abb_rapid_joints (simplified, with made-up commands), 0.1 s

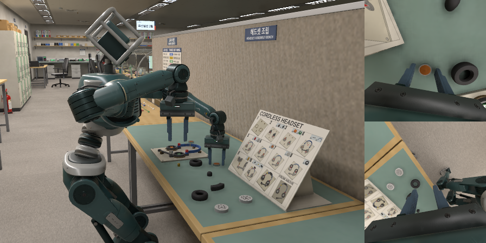R joints 77 120 -54 130 -69 104 -56, 198 -452 239, 0 0 -100, -94 35 0, 39. L joints 90 -16 -115 49 -73 71 -57, 490 -122 16, -1 -1 -100, -87 50 0, 49. Torso joints 328. Base. Camera -121 -1472 517, 30 93 -21, 95 -31 0
T_ROB_R: MoveAbsJ [77.3,120.5,-54.3,129.9,-68.7,104.2,-55.6], v10, fine, tool0;
T_ROB_R: g_MoveTo 39.2;
T_ROB_L: MoveAbsJ [89.7,-16.2,-114.6,49.2,-73.2,71.4,-57.2], v10, fine, tool0;
T_ROB_L: g_MoveTo 48.7;
Set_torso [328.1];
Set_base [0.0,0.0,0.0];

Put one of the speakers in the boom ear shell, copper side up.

T_ROB_L: MoveAbsJ [89.8,-16.1,-114.6,49.3,-73.2,71.3,-57.1], v10, fine, tool0;
T_ROB_L: g_MoveTo 22.7;
Set_base [0.1,-0.1,0.0];
